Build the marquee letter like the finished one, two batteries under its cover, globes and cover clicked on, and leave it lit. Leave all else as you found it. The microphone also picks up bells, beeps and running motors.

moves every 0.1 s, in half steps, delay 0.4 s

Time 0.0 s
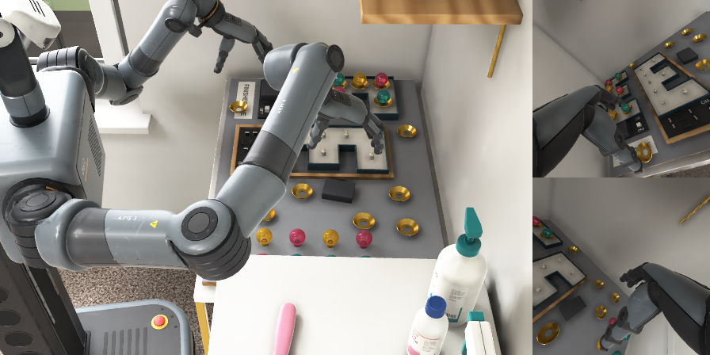C545 R531712478500600500599500513096t517487622i529606624m506607625r482607621e477679391 L479729561500600501401500487096t517513622i529394623m506393625r482393621e400750573

hold
R500496500 L500498500
R500490500e500490500 L500490500e500490500
R500480500e500480500 L500480500e500480500
R500470500e500470500 L498470499e498470499
R498462499e500462500 L498462499e500462500
R498454499e500456500 L500454500e504456502
R500450500e500456500 L500450500e507454504
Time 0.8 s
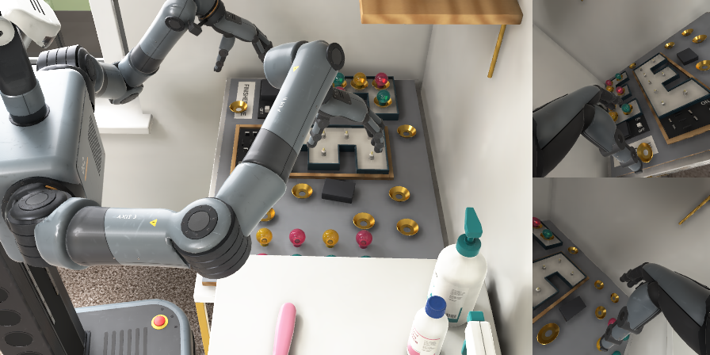C545 R531712478500600500599500513096t517487622i529606624m506607625r482607621e477679391 L479728561500600501401500487096t517513622i529394623m506393625r482393621e401750573

R500450500e499456502 L500452500e505456503
R500456500e500458500 L500456500e502458501
R501460498e500460500 L500458500e500460500
R500464500e500462500 L500462500e498462499
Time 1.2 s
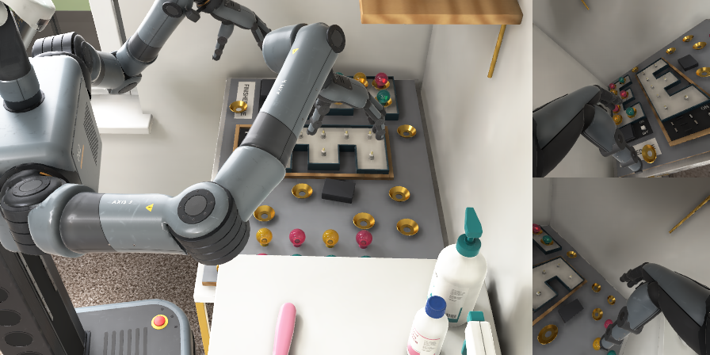C545 R531703478500600500599500513096t517487622i529606624m506607625r482607621e477671391 L479719561500600501401500487096t517513622i529394623m506393625r482393621e401742573

R500460500e500460500 L500460500e500462500
R500462500e500462500 L500462500e498462499
R500458500e500460500 L500458500e500460500
R498460499e500460500 L498460499e498460499
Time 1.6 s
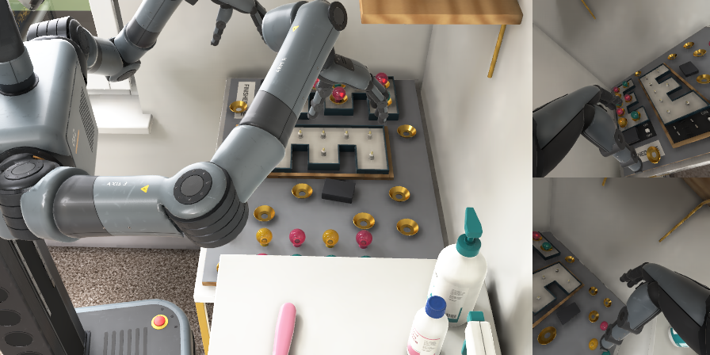C545 R531693478500600500599500513096t517487622i529606624m506607625r482607621e477661391 L479709561500600501401500487096t517513622i529394623m506393625r482393621e402732574

R498458499e500458500 L500458500e500458500
R500460500e500460500 L500460500e498460499
R500460500e500458500 L500460500e500460500
R500462500e500460500 L500462500e498460499
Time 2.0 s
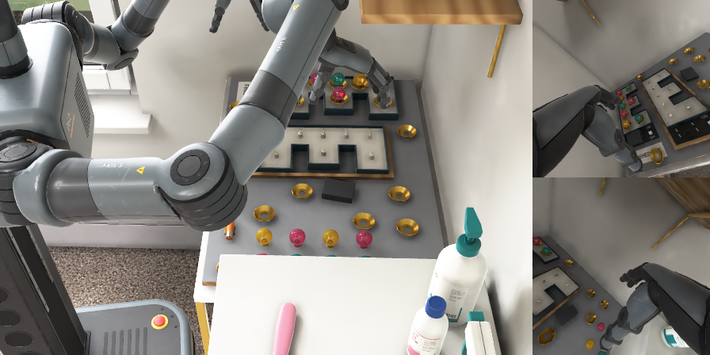C545 R531684478500600500599500513096t517487622i529606624m506607625r482607621e477653391 L479700561500600501401500487096t517513622i529394623m506393625r482393621e402724573

R500460500e500460500 L500460500e498460499
R500456500e500458500 L498456499e500458500
R500456500e500458500 L498458499e500458500
R498460499e500460500 L500460500e500460500
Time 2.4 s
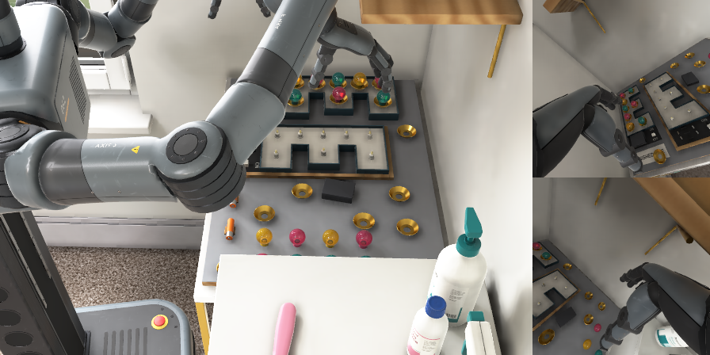C545 R531676478500600500599500513096t517487622i529606624m506607625r482607621e477644391 L479692561500600501401500487096t517513622i529394623m506393625r482393621e402715573

R498460499e500460500 L500460500e500460500
R503450499e500456500 L500460500e500460500
R503434499e498450504 L498458499e498458499
R503420499e499444506 L494460499e495460497
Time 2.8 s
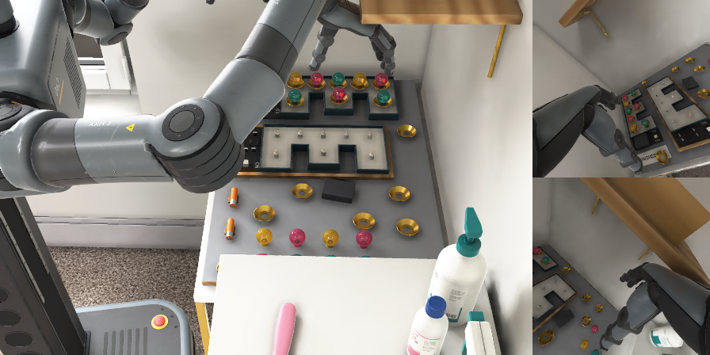C545 R531666478500600500599500513096t517487622i529606623m506607625r482607621e477635391 L479682561500600501401500487096t517513622i529394623m506393625r482393621e402706573

R492496498500500500500e500494500 L492502498e488498496
Re500510504 Le496520498
R489494495
L500496500
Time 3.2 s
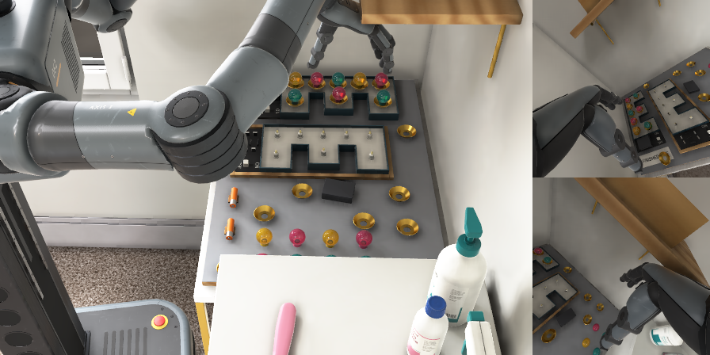C545 R531666478499600500599501513096t517487622i529606623m506607625r482607621e477629390 L480675561500600500401500487096t517513622i529394623m506393625r482393621e402697573

hold
hold
R487502500
R470506498
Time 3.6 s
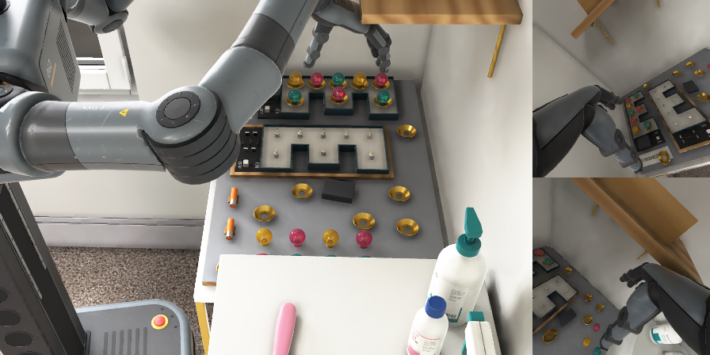C545 R529665478500600501599500512096t517487622i529606623m506607625r482607621e477629389 L478675561500600501401501487096t517513622i529394623m506393625r482393621e401697573

R452514494
R440520486500500500500
R436520462
R439520434
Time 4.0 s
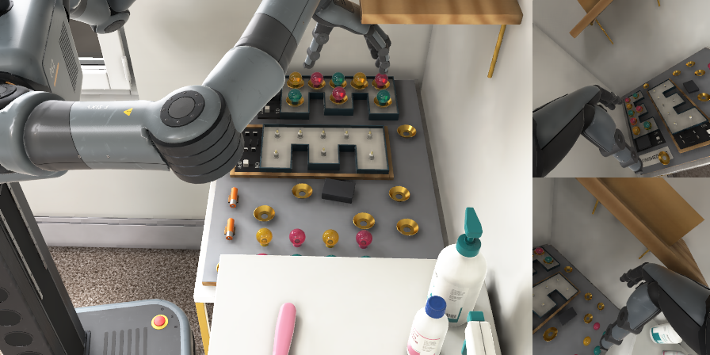C545 R528666478499600501599501513096t517487622i529606623m506607625r482607621e477629389 L479675561500600501401500487096t517513622i529394623m506393625r482393621e401697573

R453514414
R466510403
R474508400
R477508399497498501500
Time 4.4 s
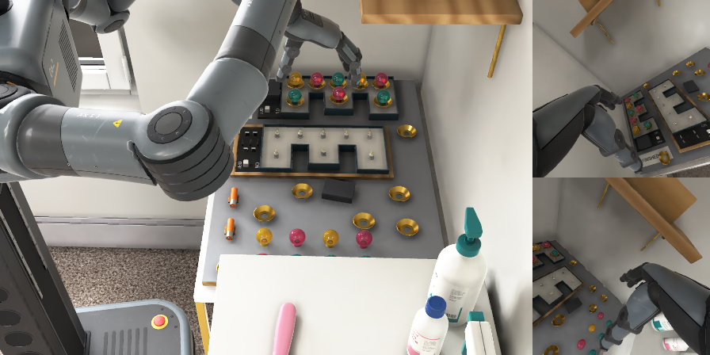C545 R517669474499600500599500513096t517487622i529606623m506607625r482607621e475629382 L479675561500600500401500487096t517513622i529394623m506393625r482393621e401697573

R477508402
R477508402
R477508406
R478506413
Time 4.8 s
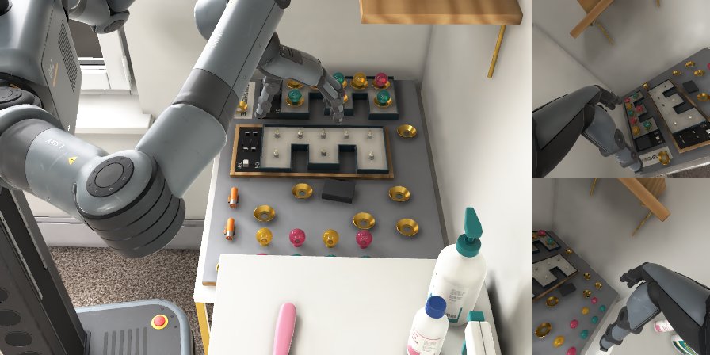C545 R508673452500600501599500513096t517487622i529606623m506607625r482607621e463629363 L479675561500600501401500487096t517513622i529394623m506393625r482393621e401698573

R482504424
R486504437497500501500
R489504454
R492504467
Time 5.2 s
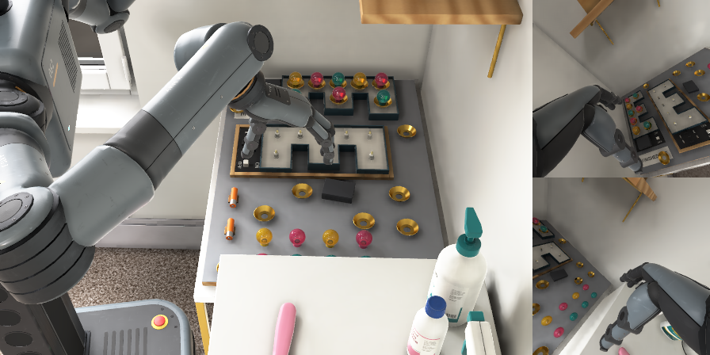C545 R503675431500600500599500513096t517487622i529606623m506607625r482607621e442627348 L479675561500600500401500487096t517513622i529394623m506393625r482393621e401698573

R495502482
R501500494
hold
hold
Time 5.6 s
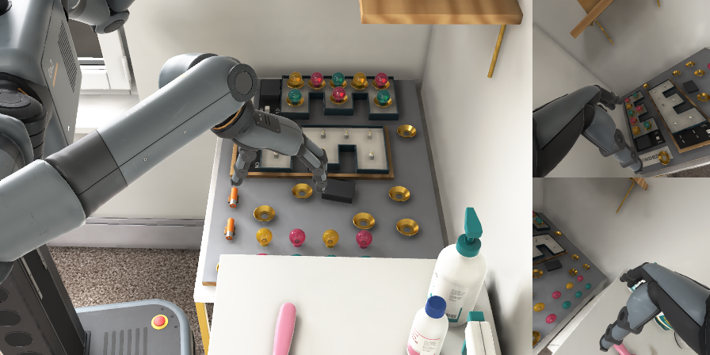C545 R500675419500600499599501514096t517487622i529606623m506607625r482607621e424623343 L479675561500600501401500487096t517513622i529394623m506393625r482393621e401697573

hold
B501500491
B503500475
R499500497 B505500456
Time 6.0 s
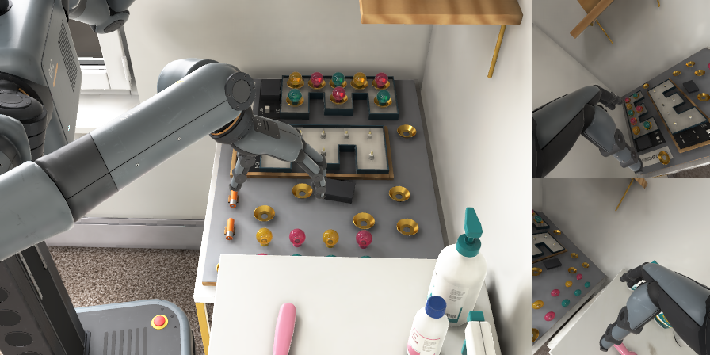C545 R500676417499600499599501513096t517487622i529606623m506607625r482607621e421622343 L479675561500600501401500487096t517513622i529394623m506393625r482393621e401697573

L504500496 B507500442
R501502494 B508500437
B508500439
B506500448
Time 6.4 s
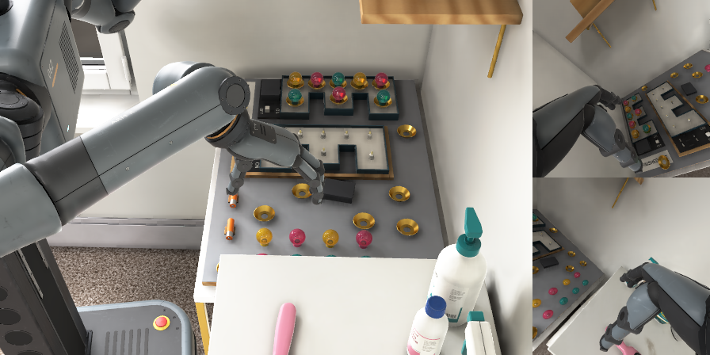C545 R499675414499600499599501511096t517487622i529606623m506607625r482607621e419622342 L482675558500600500401500489096t517513622i529394623m506393625r482393621e405697573

B504500463
B502500482
R500498504
L498500504
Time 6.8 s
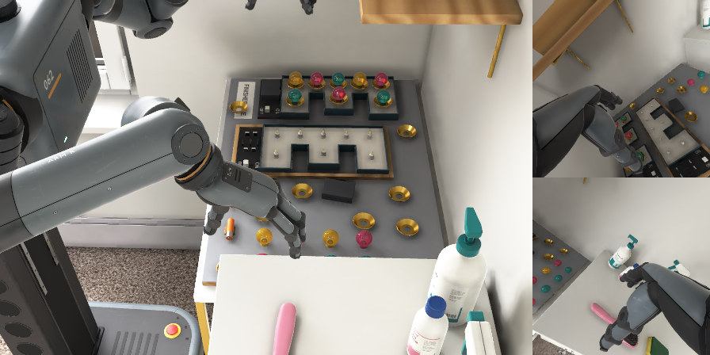C545 R491676391499600500600501491096t517487622i529606623m506607625r482607621e400622337 L503675536500600501400500509096t517513622i529394623m506393625r482393621e427697567

L498500504
hold
hold
hold
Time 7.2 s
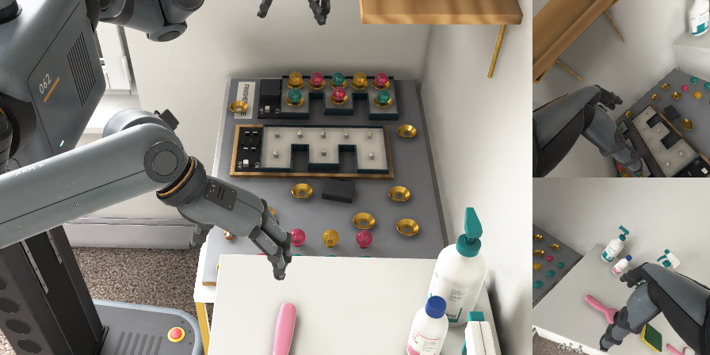C545 R488676386499600500599501486096t517487622i529606623m506607625r482607621e392622336 L507675530500600501401500514096t517513622i529394623m506393625r482393621e436697563

hold
hold
hold
Lm500510501r500504501
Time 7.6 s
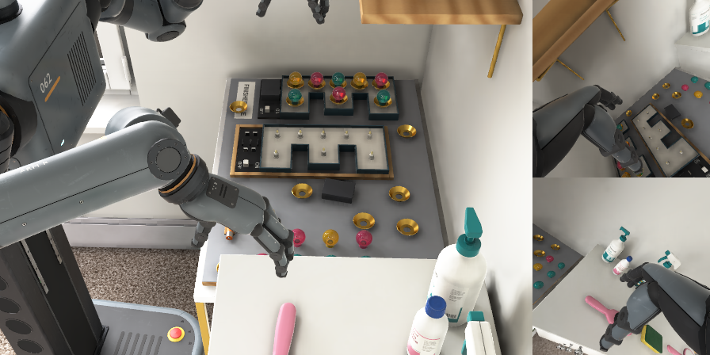C545 R488676386499600499599501486096t517487622i529606623m506607625r482607621e392622336 L507675530500600501401500514096t517513622i529394623m506393625r482393621e435697563

Lm500534493r502523499
Li500501500m500555472r505557482
Lm500550457r505560457
Lm500528462r503540451
hold
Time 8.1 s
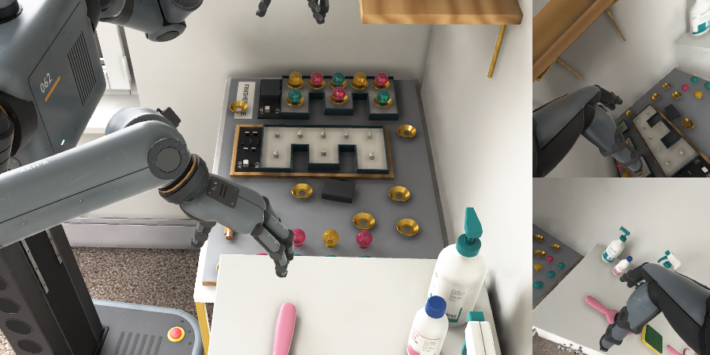C545 R488676386499600499599501486096t517487622i529606623m506607625r482607621e392622336 L507675530500600500401500514096t517513622i529394623m506395625r482394621e435697563

Lm500503493r500502487
Lm500501494r500501494
L502504496500502500500t500496501i499509501r500500495
L505516489500508500500t500491502i499514502e485494513
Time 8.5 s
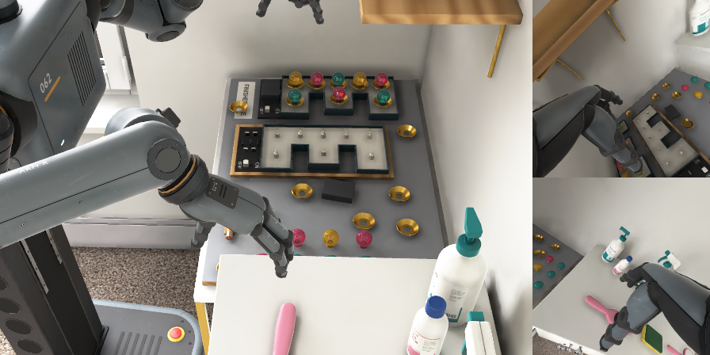C545 R488676386499600499599501486096t517487622i529606623m506607625r482607621e392622336 L507675530500600501401500514071t517513622i529395624m506454586r487459584e436697563

L509532478500514500500t500489501i499516501e470486525
L515550465500520500500t500488500i499511500e465482530
L520564456500526500500t500488500i500504500e471494517
L523574449498532499500t500497500i500502500e482508500
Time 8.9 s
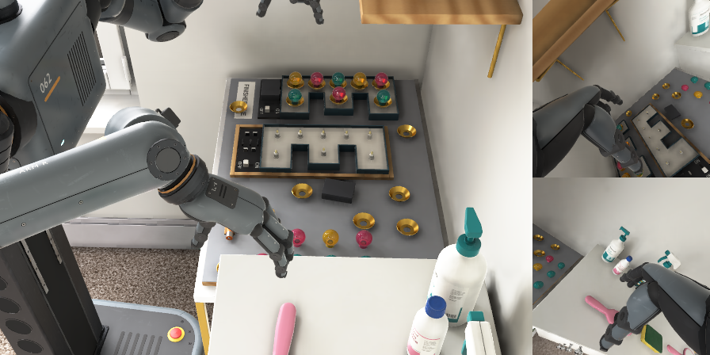C545 R488676386499600499599501486096t517487622i529606623m506607625r482607621e392622336 L507675530500600501401500515069t517512622i529397624m506456576r487461568e436698563

L522580442498536499500t501484500i499517499m500500498r500499499e491524482
L514584436498538499500t500498500i500501500m500500501r500499500e491532473
L503584435498538499500i500498500m500500501e487528476
L489582437501536498500t499504500r500500501
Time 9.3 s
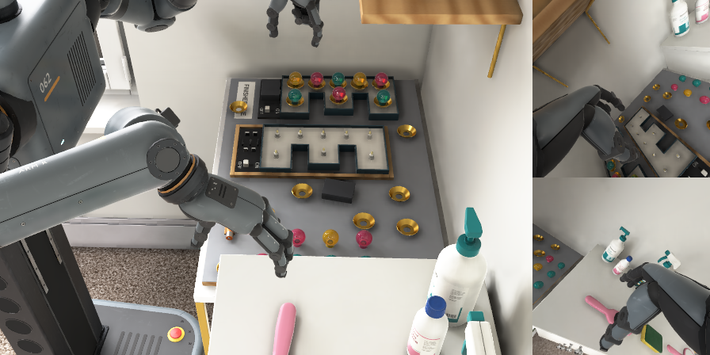C545 R488676386499600499599501486096t517487622i529606623m506607625r482607621e392622336 L509683524500600501404499526048t517499623i527413625m506456575r487460566e430695568

L478580437501536498500
L469580436498536499500
L467578437498536499500
L461576438500536500500
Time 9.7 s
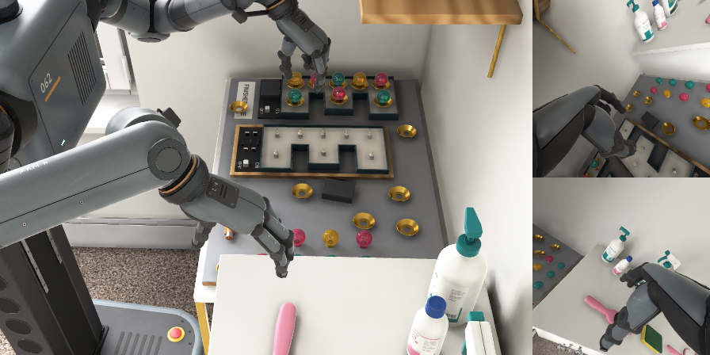C545 R488676386499600499599501486096t517487622i529606623m506607625r482607621e392622336 L513703510500600500416500554038t517491624i527417625m506456575r487459566e428700564

L454570439500536500500
L444566441497536501500
L438564445497536501500
L436562446500536500500
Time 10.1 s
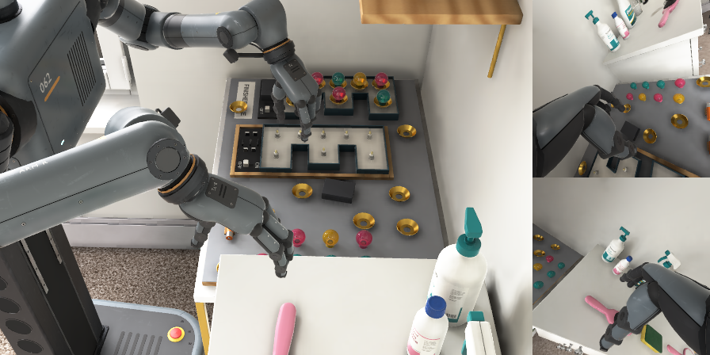C545 R488676386499600499599501486096t517487622i529606623m506607625r482607621e392622336 L507721496500600501434500575040t517493624i527415625m506456575r487460567e423703562

L433560446500536500500
L436556448500534500500e488512487
L444552454500530500500
L452546463500526500500
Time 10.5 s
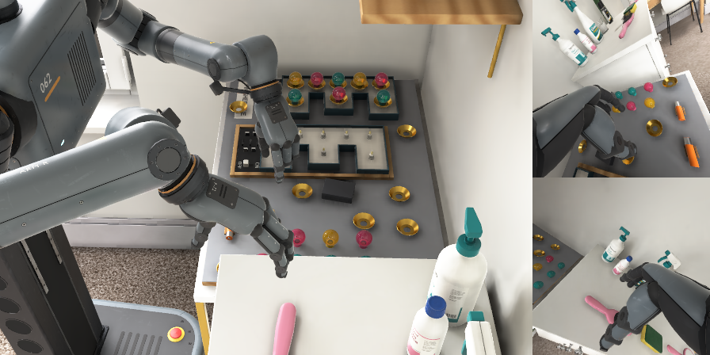C545 R488676386499600499599501486096t517487622i529606623m506607625r482607621e392622336 L498734485500600500453500588040t517493624i527415625m506456575r487460567e420705561

L463540471500520500500
L476534481
L486524488499502502500
L494512495
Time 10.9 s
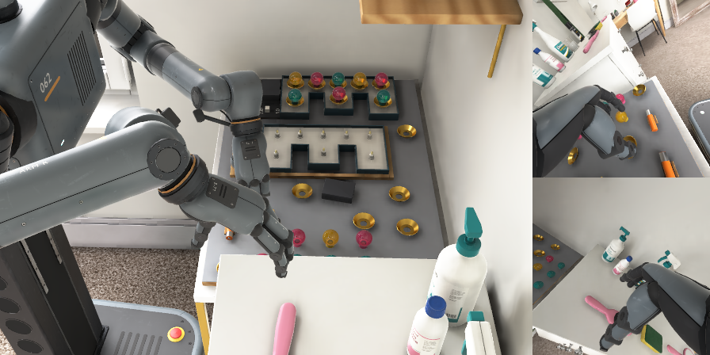C545 R488676386499600499599501486096t517487622i529606623m506607625r482607621e392622336 L483748472500600501480499598040t517493624i527415625m506456575r487460567e418707558

hold
hold
hold
hold
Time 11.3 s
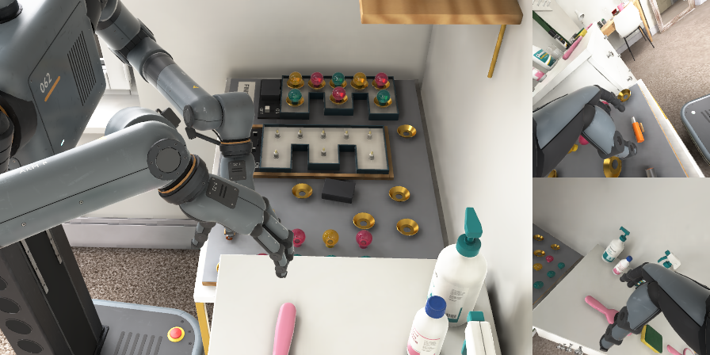C545 R488676386499600499599501486096t517487622i529606623m506607625r482607621e392622336 L477756468500600501489499599040t517493624i527415625m506456575r487460567e417708557

L499502502
L496504503
L495508502
L495508502
L496510503
L496510503
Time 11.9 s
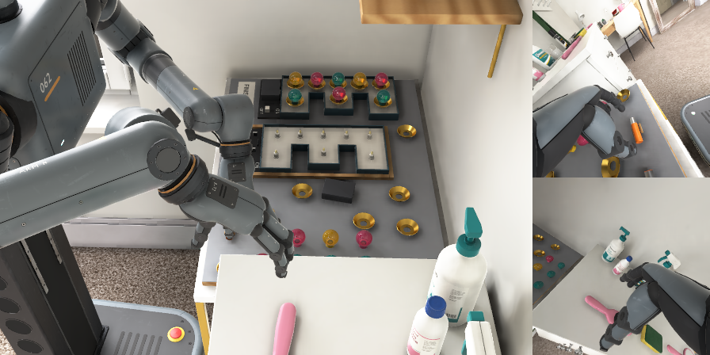C545 R488676386499600499599501486096t517487622i529606623m506607625r482607621e392622336 L477756468500600501489499599040t517493624i527415625m506456575r487460567e417708557

L497510501
L500510500498500499500
L500510500
L500510500
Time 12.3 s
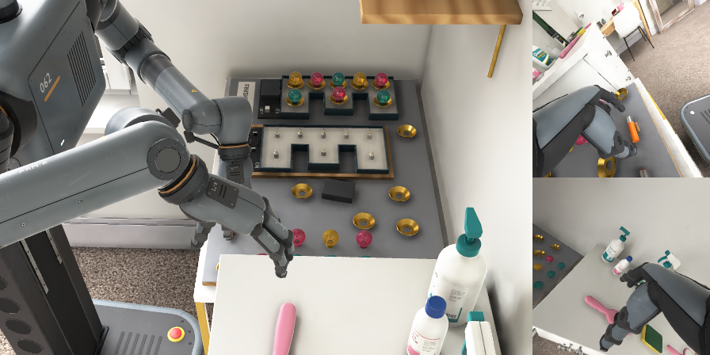C545 R488676386499600499599501486096t517487622i529606623m506607625r482607621e392622336 L476759468500600501489499599040t517493624i527415625m506456575r487460567e416708557

L500510500
L500510500
L500510500
L500510500
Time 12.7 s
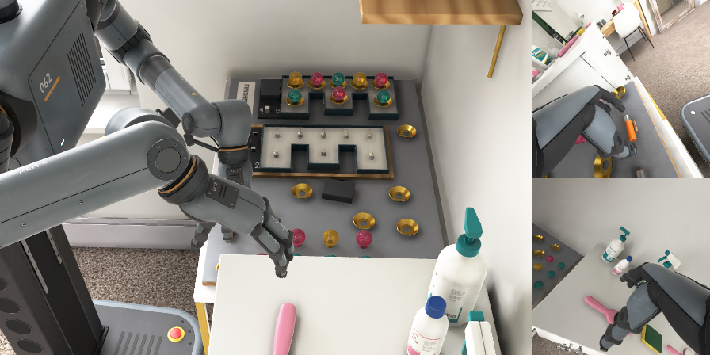C545 R488676386499600499599501486096t517487622i529606623m506607625r482607621e392622336 L475761468500600500489500599040t517493624i527415625m506456575r487460567e415708557

L500510500
L500510500
L498510499
L499500502i500499500
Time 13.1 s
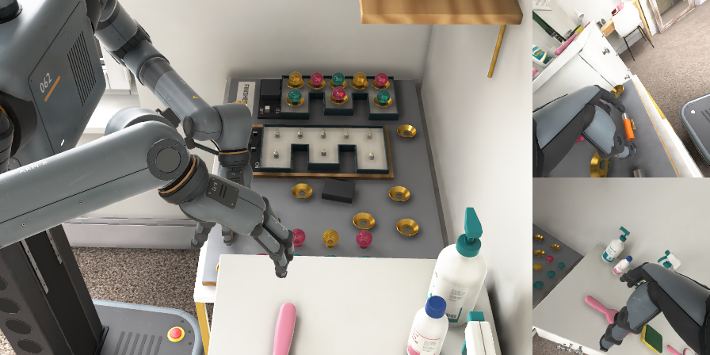C545 R488676386499600499599501486096t517487622i529606623m506607625r482607621e392622336 L475763468500600500489500599040t517493624i527415625m506456575r487460567e415709557

hold
hold
hold
L500500500
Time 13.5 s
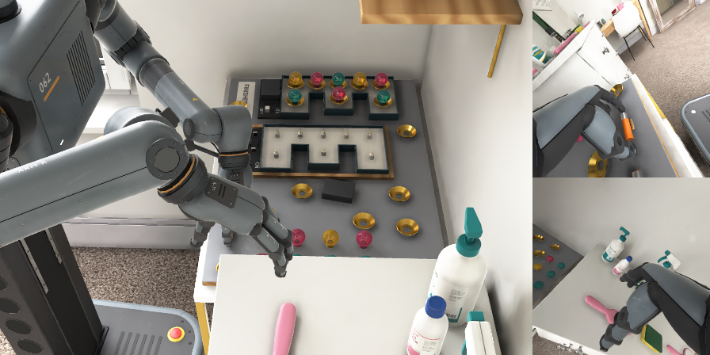C545 R488675386499600499599501486096t517487622i529606623m506607625r482607621e392622336 L475764468501600500489500599041t516494624i527415625m506456575r487460567e415709556

hold
L500498500
L500496500
L500494500
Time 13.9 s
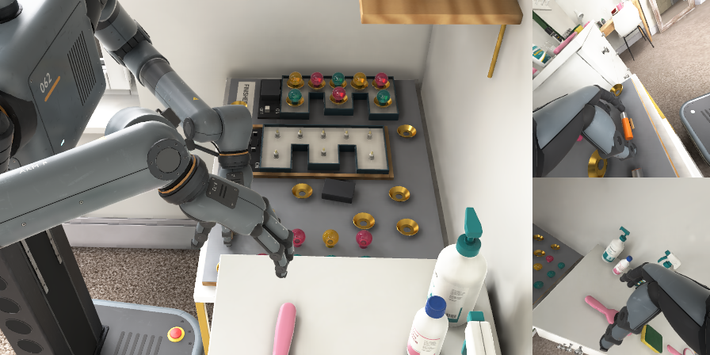C545 R488676386499600499599501486096t517487622i529606623m506607625r482607621e392622336 L475764468500600500489500599041t517493624i527415625m506456575r487460567e415709557

hold
hold
hold
Lt500496500i499505500
Lt500491500i499510500
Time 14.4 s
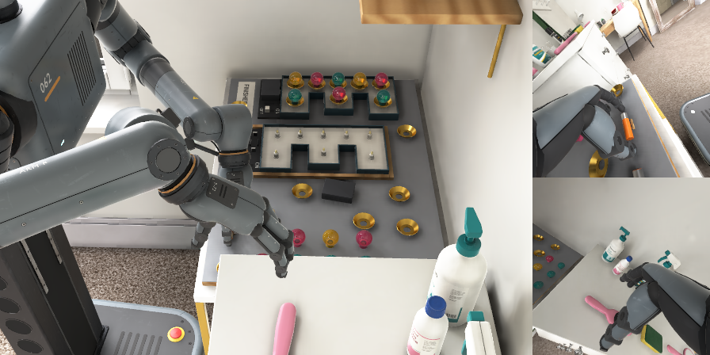C545 R488676386499600499599501486096t517487622i529606623m506607625r482607621e392622336 L475763468500600500489500599041t517493624i527414625m506456575r487460567e415709557

Lt500499500i500502500
Lt501497500i500504500m500500499r500500499
Lt500502500i500502500m500500499r500501500
Lt500498500i499505500m500499500
Lt500497500m500500501
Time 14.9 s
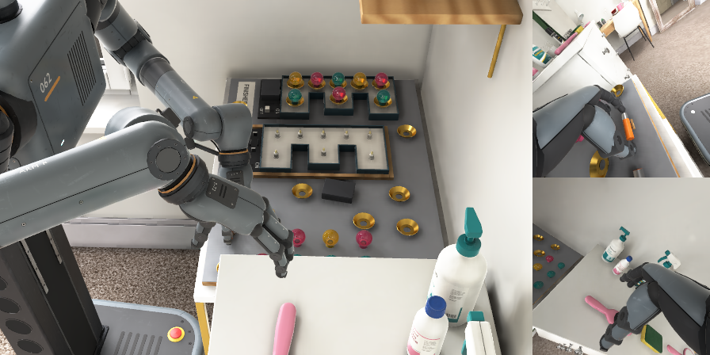C545 R488676386499600499599501486096t517487622i529606623m506607625r482607621e392622336 L475763468500600500489500599035t517490624i527419625m506456575r487460567e415709557

Lt500496500
Lt500500499r500499500
Lt500497500i499506499m500500499r500499499
Lt500493499i499510498m500500497r500500497
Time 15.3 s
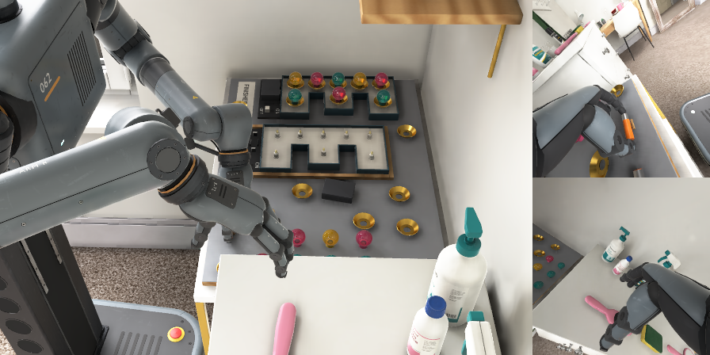C545 R488676386499600499599501486096t517487622i529606623m506607625r482607621e392622336 L475763468500600500489500599032t517488624i526423625m506456574r487460567e415709557

Lt501489499i499511498r500500497
L499490502m500500497r500500497
L500472504t501488499i499510498m500500497r500500497
L505460522m500500497r500500497
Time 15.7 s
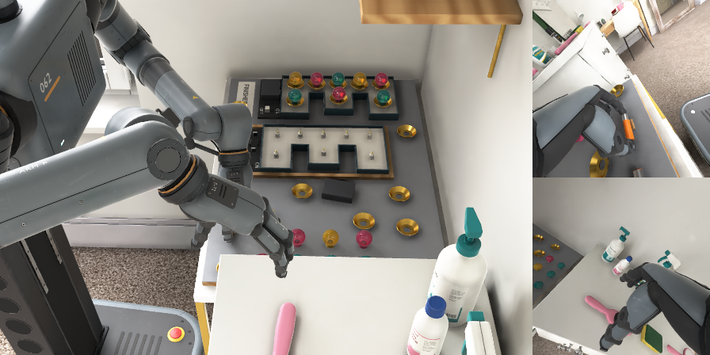C545 R488676386499600499599501486096t517487622i529606623m506607625r482607621e392622336 L475763468500600500489500599030t517487623i526424625m506456575r487460566e415709557

L513456551t502489499m500500497r500500497
L517468578m500500497r500500497
L521484597e482454549
L524496608m500500497r500499498e478452545
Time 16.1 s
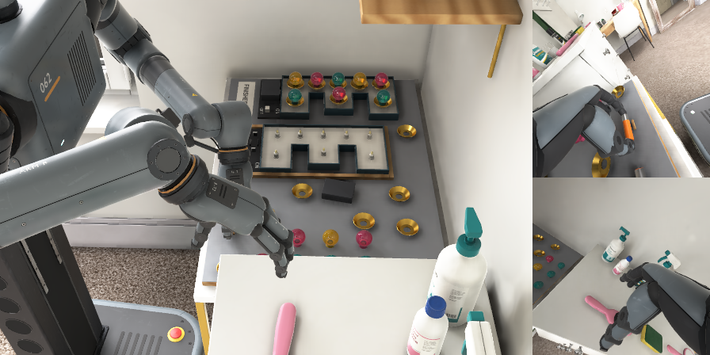C545 R488676386499600499599501486096t517487622i529606623m506607625r482607621e392622336 L475760469500600500489500599029t516486623i526426625m506456571r487460563e415708558

L525500611e479452541
L524500608502498501500m500500497r500499498
L524500608
L525500606
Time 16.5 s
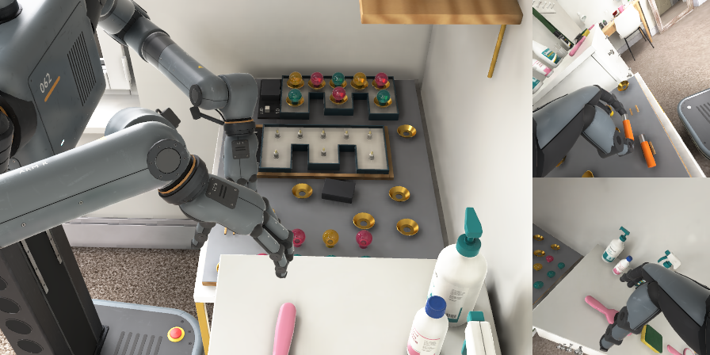C545 R488676386499600500599501486096t517487622i529606623m506607625r482607621e392622336 L479753484501600500490500599029t516486623i526426625m506456568r487460559e413700567

L524500604m500499499r500498499
L521500593
L517502578
L514500563
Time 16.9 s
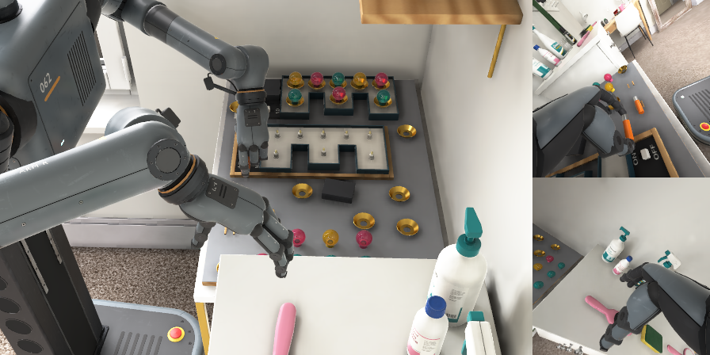C545 R488676386499600500599501486096t517487622i529606623m506607625r482607621e392622336 L484753507500600500489500599029t516486623i526426625m506456565r487459557e409690575

L509500545
L506500528
L503500513
hold
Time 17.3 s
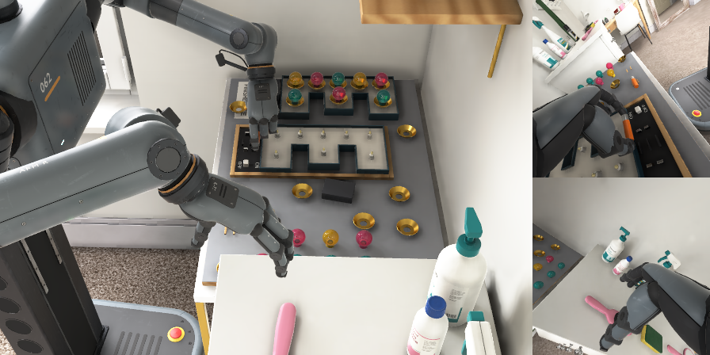C545 R488676386499600499599501486096t517487622i529606623m506607625r482607621e392622336 L489753528500600500489500599029t516486623i526426625m506455564r486457556e408684578

hold
hold
hold
L492506498
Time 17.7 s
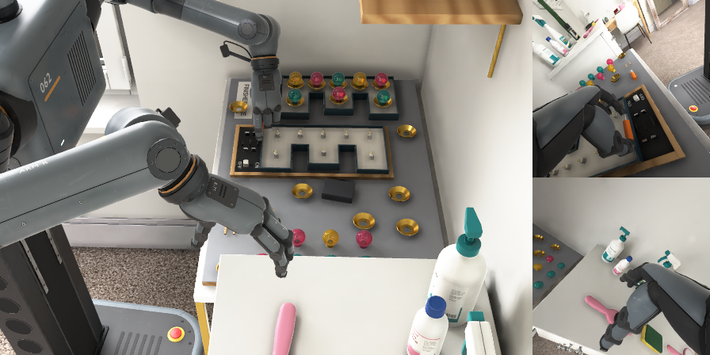C545 R488676386499600499599501486096t517487622i529606623m506607625r482607621e392622336 L490753534500600500489500599029t516486623i526426625m506455564r486457556e408683579

L483512498500498500500
L479516496500496500500
L484518496
L490520497
L498518499
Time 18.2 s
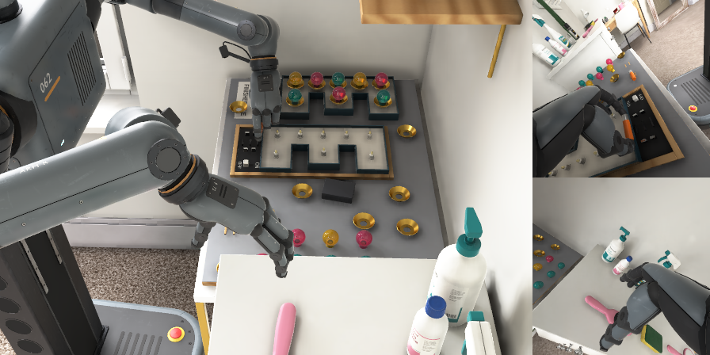C545 R488676386499600499599501486096t517487622i529606623m506607625r482607621e392622336 L489754534500600501489499599029t516486623i526426625m506455564r486457556e407683579

L500512500
hold
hold
hold
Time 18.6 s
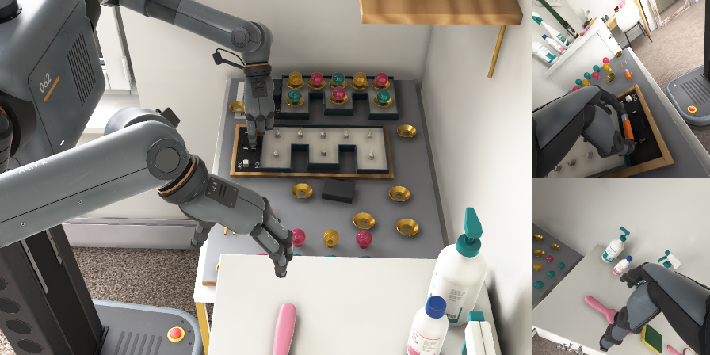C545 R488676386499600499599501486096t517487622i529606623m506607625r482607621e392622336 L486758534500600500487500599029t516486623i526426625m506455564r486457556e405684578

Lt501494500i499505500
Lt500499500i500501500
Lt500501500i500499500
Lt500502500i500499500
